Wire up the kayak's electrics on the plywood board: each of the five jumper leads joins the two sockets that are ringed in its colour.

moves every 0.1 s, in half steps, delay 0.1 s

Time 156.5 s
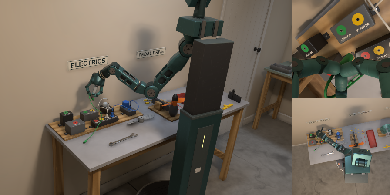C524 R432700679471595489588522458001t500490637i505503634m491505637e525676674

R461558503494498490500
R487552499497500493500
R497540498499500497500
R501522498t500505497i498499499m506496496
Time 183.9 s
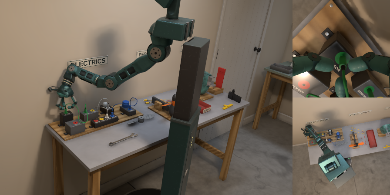C524 R397714664498600501549500587026t500479637i518510637m480512637e469661657

R507440497501500503500
R518430492501498514500m501500500
R531428486503496527500m502499500
R543442482505500538500m503498500
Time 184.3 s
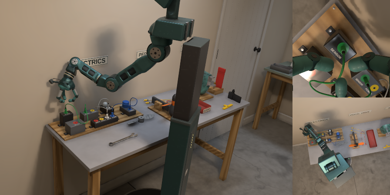C524 R399701663490600502548503588027t500479637i518510637m480512637e471663657

R550456478507506546500
R557466474505512547500
R565468469501514545500
R573470467497514540500
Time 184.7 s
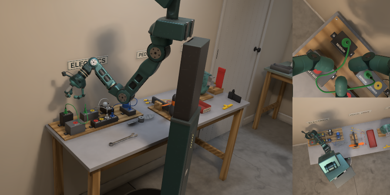C524 R409691658459591507550516585024t500479637i518510637m482510637e489678651

R579472465497512533500
R570478467496508523500
R555482474495504516500
R530490485498502508500
